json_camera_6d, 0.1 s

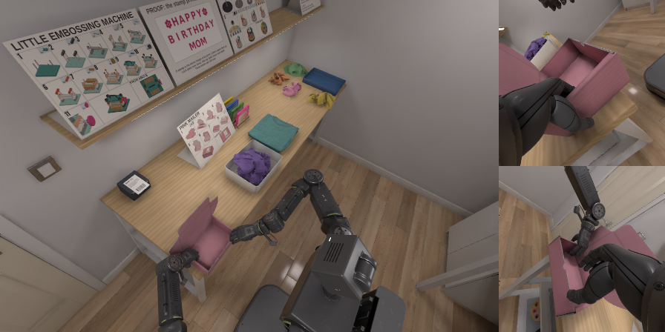R -44 338 1053, -35 54 77, -90 2 -43, 46, tips 13 10 104, 17 69 106, 3 69 105, -10 69 102, -23 71 92. L -265 448 1082, -11 61 78, -61 58 -54, 24, tips 13 -21 105, 18 -58 106, 3 -57 105, -11 -58 102, -23 -59 92. Base. Camera 1169, 12 -63 -77
{"right": {"position": [-0.044, 0.338, 1.053], "rotation": [0.244, 0.844, -0.478, -0.904, 0.020, -0.428], "gripper": 0.046, "thumb": [0.013, 0.010, 0.104], "index": [0.017, 0.069, 0.106], "middle": [0.003, 0.069, 0.105], "ring": [-0.010, 0.069, 0.102], "little": [-0.023, 0.071, 0.092]}, "left": {"position": [-0.265, 0.448, 1.082], "rotation": [0.783, 0.537, -0.314, -0.613, 0.579, -0.538], "gripper": 0.024, "thumb": [0.013, -0.021, 0.105], "index": [0.018, -0.058, 0.106], "middle": [0.003, -0.057, 0.105], "ring": [-0.011, -0.058, 0.102], "little": [-0.023, -0.059, 0.092]}, "base": [0.000, 0.000, 0.000]}

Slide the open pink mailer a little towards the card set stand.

{"right": {"position": [-0.044, 0.338, 1.053], "rotation": [0.245, 0.845, -0.476, -0.904, 0.021, -0.428], "gripper": 0.046, "thumb": [0.013, 0.010, 0.104], "index": [0.017, 0.069, 0.106], "middle": [0.003, 0.069, 0.105], "ring": [-0.010, 0.069, 0.102], "little": [-0.023, 0.071, 0.092]}, "left": {"position": [-0.265, 0.448, 1.082], "rotation": [0.785, 0.535, -0.312, -0.610, 0.581, -0.539], "gripper": 0.021, "thumb": [0.013, -0.024, 0.105], "index": [0.018, -0.055, 0.106], "middle": [0.003, -0.055, 0.105], "ring": [-0.011, -0.056, 0.102], "little": [-0.023, -0.057, 0.092]}, "base": [0.000, 0.000, 0.000]}
